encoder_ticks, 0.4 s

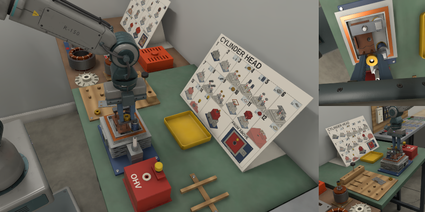R joints 17 7 -2 116 1 57 -92, 438 -129 942, 0 0 -100, 95 -30 0, 22. Torso joints 399. Base. Camera 188 -606 1454, 46 59 -66, 81 -58 5
2237,2127,2020,3363,2054,2700,1006,22,399,0,0,2048

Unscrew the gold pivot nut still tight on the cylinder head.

2260,2125,2050,3366,2043,2696,632,9,399,0,0,2048
